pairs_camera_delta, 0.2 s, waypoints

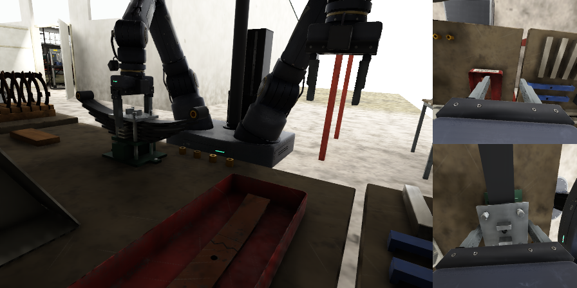R -230 -68 729, -5 96 28, 52 -21 83, 91. L 213 -88 474, -5 96 28, 85 19 -49, 66. Base. Camera 258, 5 -96 -28

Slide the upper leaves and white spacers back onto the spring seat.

R: position x=+0 y=+3 z=+1 rotation rx=-0.1 ry=+0.1 rz=-0.1 grip=+15 | L: position x=+0 y=+0 z=+0 | base forward=+0 left=+0 turn_left=+0.0
